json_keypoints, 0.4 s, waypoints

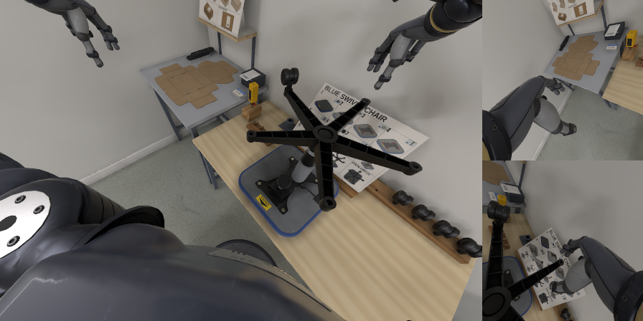R 625 -155 506, 2 0 -100, 100 8 2, 67, tips 16 6 124, 23 88 126, 7 88 126, -10 40 66, -21 39 59. L 429 528 532, 0 -1 -100, -91 -42 0, 78, tips 15 0 124, 24 -93 126, 6 -93 125, -10 -40 66, -21 -39 59. Base. Head 21 57. Camera 116 25 730, 51 20 -84, 36 -93 0
{"right": {"points": [622.9, -154.2, 625.9, 581.6, -157.9, 505.2, 668.0, -151.2, 506.6], "thumb": [15.5, 6.0, 124.4], "index": [23.3, 87.7, 125.7], "middle": [6.9, 87.6, 125.7], "ring": [-10.0, 40.1, 66.1], "little": [-21.5, 38.9, 59.5]}, "left": {"points": [429.4, 528.7, 651.9, 385.0, 507.3, 532.1, 473.6, 548.8, 531.8], "thumb": [14.8, -0.3, 124.4], "index": [24.2, -93.0, 125.6], "middle": [6.0, -93.1, 125.3], "ring": [-9.9, -40.2, 65.9], "little": [-20.9, -38.9, 59.4]}, "base": [0.0, 0.0, 0.000], "head": [0.365, 0.990]}

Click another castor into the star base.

{"right": {"points": [596.9, -288.8, 573.5, 554.7, -284.7, 453.1, 640.9, -294.3, 453.8], "thumb": [15.5, 5.4, 125.0], "middle": [6.9, 87.5, 125.7], "ring": [-10.0, 40.2, 66.0], "little": [-21.3, 39.1, 59.6]}, "left": {"points": [429.0, 528.8, 651.6, 384.6, 507.4, 531.7, 473.3, 548.9, 531.5], "thumb": [14.9, 0.6, 124.3], "middle": [6.0, -93.3, 125.4], "ring": [-9.9, -40.0, 65.8], "little": [-20.6, -39.0, 59.5]}, "head": [0.362, 0.989]}
